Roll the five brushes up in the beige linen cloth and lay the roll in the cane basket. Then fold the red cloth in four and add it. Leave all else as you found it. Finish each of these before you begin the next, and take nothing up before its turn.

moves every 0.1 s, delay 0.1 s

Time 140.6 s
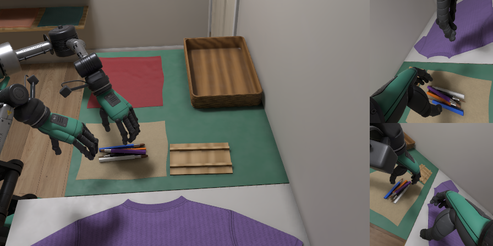C542 R426691434499600499600501507069t515505624i521589626m504590625r488590622l472595607e384676356 L448709466499600500421500561064t515491624i520414625m504410625r488410622l472405607e392682558

R500526513t500506500i500489500m500488500r500489500l500488502 L521506485500481500500t500497500i501505500m500512500r500511500l500512502e511493476
R500526513t500504500i500495500m500495500r500495500l500489500 L521506485500481500500t500498500i500503500m500505500r500505500l500511500e510492475
R500525513t500503500i500496500m500496500r500496500 L521506484500481500500t500502500i499500500m500501500r500504500
R499525513m500498500l500500499 L521506484500481499500t500497500i500503500m500499500
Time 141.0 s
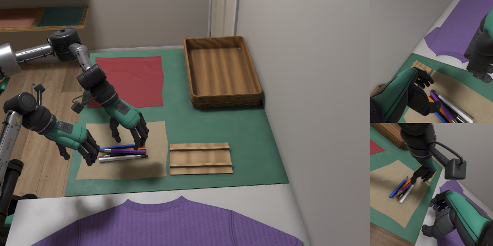C542 R426701438499600499600501507050t515513624i521578626m504578625r488579622l473581610e386679357 L456711461499600500409499541048t515484624i521422625m504422625r488421622l473419610e397680548

R499525513t500499500i500499500m500499500l500499500 L521506484500480499500t499500500i500501500m500502500
R500522512t500505499i500497499m500498499l500499500 L522507485501480500500t500498500i500501500m500501500
R500519511t500502500i500500499m500499500 L523507484500481500500t500494500i500504500m500503500
R500517510t500504500i500498500m500499500e505504505 L524509483500482500500t500499500i500501500m500501500
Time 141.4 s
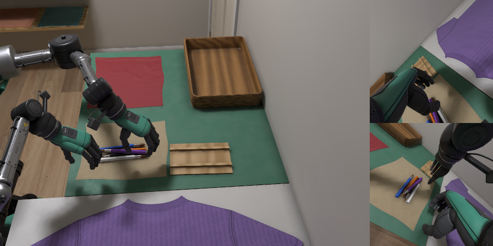C542 R426711444499600499600501507044t515517624i521575625m504576625r488577622l473579609e389683360 L466714454499600500401499512045t515483624i521424625m504422625r488423622l473421609e401679535

R499516509t500499500i500502500m500501500e505503506 L524510483500484499500i500499500m500501500
R499510506t500499500 L516507488
Ri500501500 L506503495500497499500
hold
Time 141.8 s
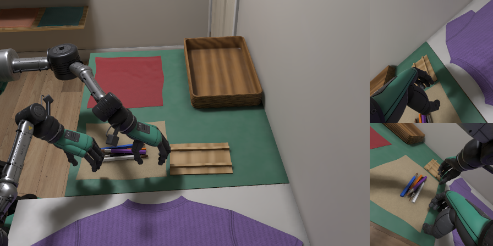C542 R426717447499600499600501507044t515517624i521576625m504577625r488577622l473578609e391684362 L474717449500600500400500494043t515482624i521424625m504423625r488423622l473421609e402679520

R500499500
L499500500500500500500
hold
R500501500 L500502499
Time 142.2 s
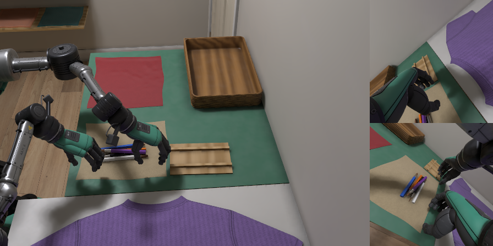C542 R426717447500600499600500507044t515517624i521576625m504577625r488577622l473578609e391685362 L474717449500600500400500494044t515482624i521424625m504423625r488423622l473421609e402679520

R499509501500501500500 L500509499
R499518502 L500519499500501500500
R499525502500501500500 L500525498500502500500
R500524502501502500500 L500524498
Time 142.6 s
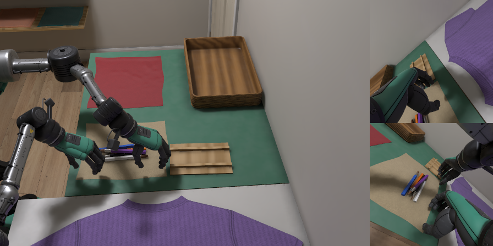C542 R426722447500600499600501506044t515517624i521576625m504577625r488577622l473578609e391686362 L474722449500600500400500495044t515482624i521424625m504423625r488423622l473421609e402681520

R499517501 L500517499500501500500
R499508501 L500509500
R499503500 L500503500
R500503500 L499503500
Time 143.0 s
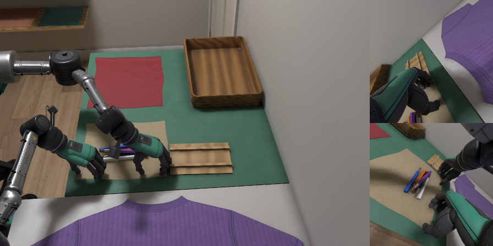C542 R426728448500600500600500504044t515517624i521576625m504577625r488577622l473578609e391690362 L474728448500600500400500496044t515482624i521424625m504424625r488423622l473421609e403685521

R500503500 L499504500
R501503500
R504504500 L496504500
R508504500 L492504500
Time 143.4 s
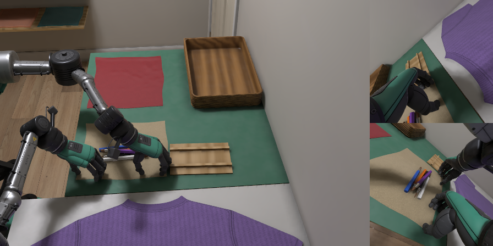C542 R426729448500600500600500504044t515517624i521576625m504577625r488577622l473578609e391690362 L474728448501600500400501496044t515482624i521424625m504423625r488423622l473421609e403685521

R510503500m500500501 L490504500t500501500
R511503500t500502500i500502500 L490504500
R511503500 L489504500
R510503500i500502501 L490504500
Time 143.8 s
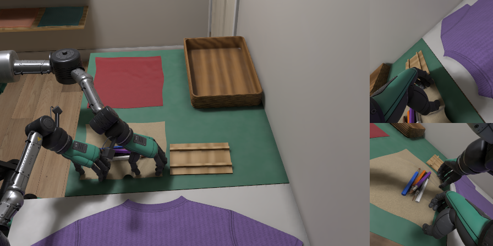C542 R430729448500600500600500504044t515516624i521575625m504575625r488577622l473578609e392690363 L470728448501600500400501496044t515482624i521423625m504423625r488423622l473421609e403685523

R507503500m500503502 L493504500i501501500m500501501
Rt500504500i500499500m500499501r500497500l500497500 Lt500498500i500503500m500502500r500503500l500503500
Rt500505500i500495500m500496500r500495500l500495500 L499503500t500496500i500505500m500505500r500505500l500506500
R501503500t500505500m500495500r500495500l500495500 Lr500505500
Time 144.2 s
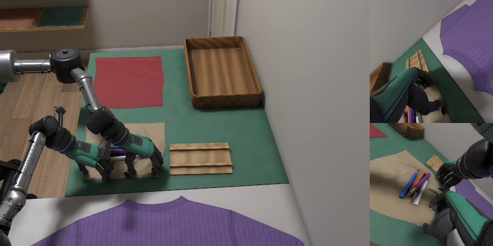C542 R432729448500600500600500504041t515518624i521575625m504574625r488576622l473577609e392690363 L468728448501600500400501496042t515482624i521425625m504424625r488424622l473423609e403685524

Ri500495500r500495500l500495500 Lt500496500i500505500m500504500r500505500l500506500
Rt500504500i500495500m500496500r500495500l500495500 L500504500t500496500i500504500m500504500r500505500l500505500
Rt500504500i500495500m500496500r500495500l500495500 Li500504500m500504500r500505500l500505500
Rt500504500i500495500m500496500r500495500l500495500 Lt500496500i500504500m500504500r500505500l500505500
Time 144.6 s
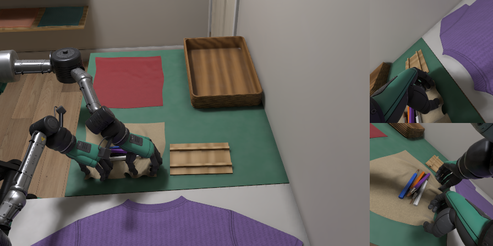C542 R432729448500600500600500504032t515522624i521569625m504568625r488569622l473570609e392690363 L468728448501600500400501496033t515477624i521430625m504430625r488431622l472430609e403685524

Rt500504500i500495500m500496500r500495500l500495500 L500503500t500496500i500504500m500504500r500505500l500505500
Rt500505500i500495500m500496500r500495500l500495500 Lt500496500i500504500m500504500r500505500l500505500
Ri500495500m500496500r500495500l500495500 L500504500t500496500i500504500m500504500r500505500l500505500
Rt500505500i500495500m500496500r500495500l500495500 Lt500495500i500504500m500504500r500505500l500505500
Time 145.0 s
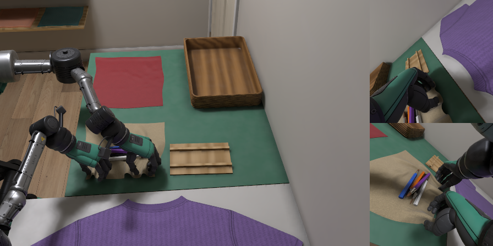C542 R432728448500600500600500504023t515526624i521563625m504563625r488563622l472564609e392690363 L468728448500600500400500496024t515474624i521434625m504435625r488437622l472436609e403685524

Rt501505500i500495500m500496500r500495500l500495500 Li500504500m500504500r500505500l500505500
Rt501505500i500495500m500496500r500495500l500495500 Lt500495500i500504500m500504500r500505500l500505500
Rt500505500i500495500m500496500r500495500l500495500 Lt500495500i500504500m500504500r500505500l500505500
Rt500505500i500495500m500496500r500494500l500495500 Lt500495500i500504500m500504500r500505500l500505500
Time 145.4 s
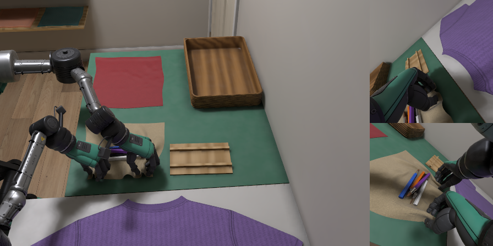C542 R432728448500600500600500504012t515530624i521557626m504558625r488557622l472558609e392690363 L468728448500600500400500496015t515470624i521439625m504440625r488443622l472443609e403685524

Rt500506500i500494500m500496500r500494500l500495500 L501503500t500495500i500504500m500504500r500505500l501505500
R500504500t500506500i500494500m500496501r500494500l500495500 Lt500494500i500504500m500504500r500505500l501505500
Rt500506500i500494499m500496500r500495500l500495500 L501504500t500494500i500504501m500504501r500506500l500505500
Rt500506500m500495500 Lt500494499i500504500m500504500l500503500
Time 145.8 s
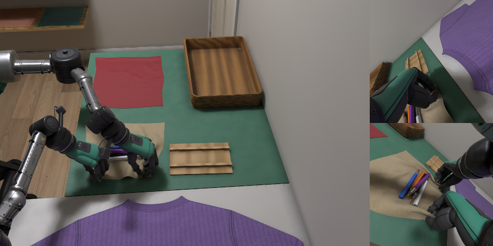C542 R432728448500600500600500504001t515536625i521550626m504553625r488549622l472552609e392690363 L468728448500600500400500496005t515464625i521444625m504445625r488449622l472449609e403685524

R501503500t500507500i500497499m500495500 L500504500t500494500i500505500m500505500
Rt501503499i500498499m500497500 Lt500495500i500506499m500505500
R501504499t501510497i500494498m500499499 Lt500494500m500505500
R501504499t502516495i499491497m500497498 Lt501495498i500504499m500501499
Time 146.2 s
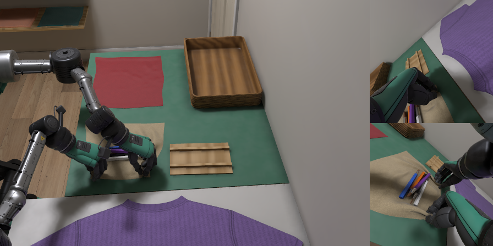C542 R432728448500600500600500504000t514537625i521550625m504549626r488547622l472549609e392690363 L468728448500600500400500496000t515461625i521447626m504449626r488453622l472451609e403685524

Rt502519494i499489496m500496498 L500504500t501488496i499507498m500503498
Lt502483493i499510496m500505497
R501503500 Lt502481494i499511496
Rt502519493i497490496
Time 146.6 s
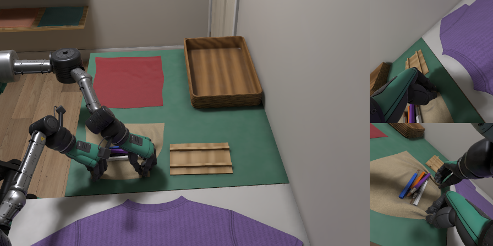C542 R432728448500600500600500504000t514539625i523549625m504549625r488547622l472549609e392690363 L468728448500600500400500496000t514461625i521448626m504450625r488453622l472451609e403685524

Lt502481493
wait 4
R501504499
hold
hold
hold
R500503499
hold
L501504500
hold
R501504500
hold
R501503499 L500503500
R501499499 L500499500
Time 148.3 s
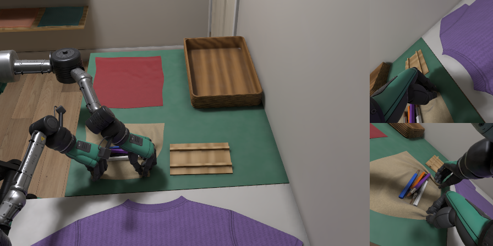C542 R432728448500600500600500504000t513539625i521549625m504549625r488547622l472549609e392690363 L468728448500600500400500496000t515460625i522449626m503450625r488453622l472451609e403685524

R500495500 L501495501
R500490503 L500490503
R499485507 L499485507
R499481511 L499481511
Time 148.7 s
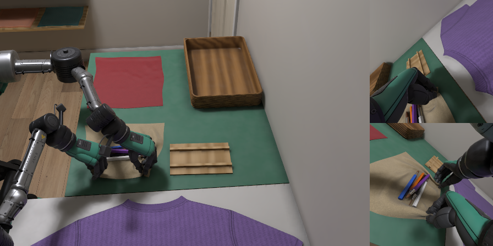C542 R432727448499600500600501504000t513539625i521549625m504549625r488547622l472549609e393690364 L468726448500600500400500496000t515460625i522449626m503450625r488453622l472451609e403684524

R499480513 L499480513
R500486510 L500486509
R500494504
hold
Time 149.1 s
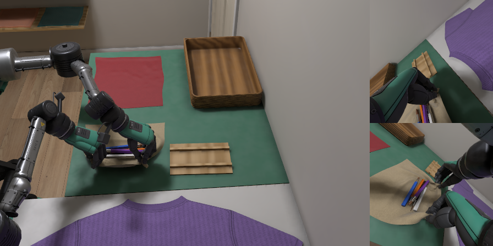C542 R432719453500600500600500504000t513539625i521549625m504549625r488547622l472549609e396687368 L468719453500600500400500496000t515460625i522449626m503450625r488453622l472451609e402682528

hold
hold
hold
R499498509493500499500 L499497509493500500500
R499496518486500499500 L499495518487500499500
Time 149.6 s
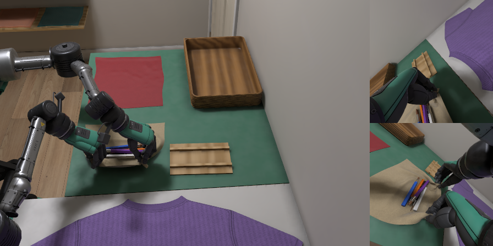C542 R432719453500600500600500504000t513539625i521549625m504549625r488547622l472549609e396687368 L468719452500600500400500496000t515460625i522449626m503450625r488453622l472451609e402682528

R499495526482500499500e524475546 L499494526482500499500
R499495526481500499500e519469548 L499495526482500499500
R499496524481500499500e514466548 L499495525482500499500
R498497524482500499500e510470550 L498496524482500500500
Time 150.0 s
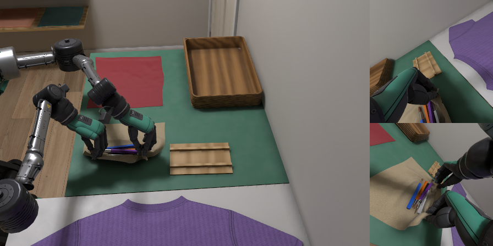C542 R432718460501598479600500504000t513539625i521549625m504549625r488547622l472549609e404679384 L467717460501598479400500496000t515460625i522449626m503450625r488453622l472451609e399686543

R499500525482500499500e506474552 L498500526482500500500
R499502527482500499500e503481553 L499502528482500500500
R498506529483500499500e501490554 L499506529483500499500
R498510529485500499500e499499552 L498510530485500499500e475516533
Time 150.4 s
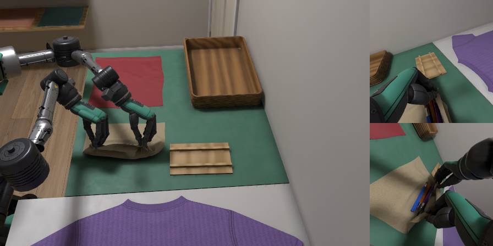C542 R431717468502591458600500504000t513539625i521549625m504549625r488547622l472549609e407668405 L467716468502591459400500496000t515460625i522449626m503450625r488453622l472451609e392693558

R498513528488500499500e497504547 L498513528488500500500e476513528
R498513525491500499500t503518494 L499511525490500500500m501504498
R497509515495500500500t503511496i499496498m500501499r500504500l500504501 L499509515494500500500t501489496i499504498m501499499r499496500l499496501
R498504506t502499498i500509501m500510499r500509500l499511501 L501504506t501502498i499494500m500491500r500491500l499491501
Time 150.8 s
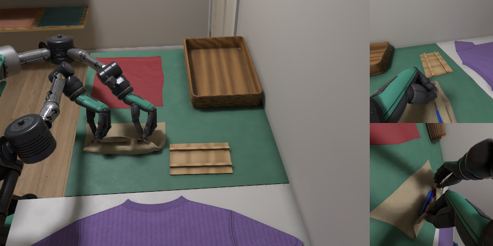C542 R430721480502580440600500504000t514539625i521549625m504549625r488547622l472549609e406669424 L466720480502580440400500496000t515460625i522449626m503450625r488453622l472451609e382699570

R499500500500499500500t502490499i500515501m501511500r499520502l500517500 L502500499t501510499i500487499m500486500r499480502l500485500
R498500500t502489500i500517501m501513500r500514500l501515499 L502500499t501512499i500485499m500487500r500485501
R498499501i500513499r500509499l501508499 L502499501i500492497m500492500r500491499l501490499
R498498503t500496500i500505498m500505500l501503500 L501498503t500504500i500494499
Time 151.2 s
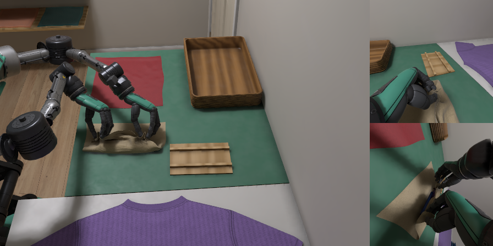C542 R430722481503579438600500504014t515532624i521561627m504560625r487563623l472564610e405670426 L467722481503579439400500496014t515468624i521440626m504438625r487436623l472438610e381700571

R498496505i500501499l500501500e498496504 L501496505i500498501
R497495506i500499500e497494506 L501496506
L501496505l500499500
hold
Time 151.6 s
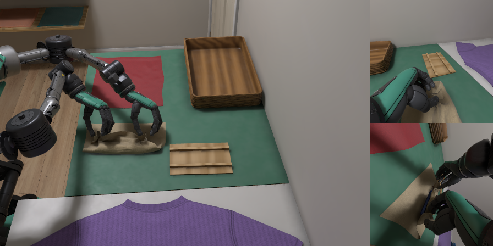C542 R429721483503579438600500504022t515528624i521566625m504565625r487566621l472568609e404668428 L468720483503579439400500496023t515472624i521434625m504435625r487434621l472433609e381699571

R500500500
hold
hold
R498488505506500500500t500494500i500506500m500506500r500506500l500506500 L501490505506500500500t500506500i500494499m500494500r500494500l500494500
R496478509512500500500t500489500i500511500m500511500r500511500l500511500 L503481510512500500500t500511500i500489499m500489500r500489500l500489500
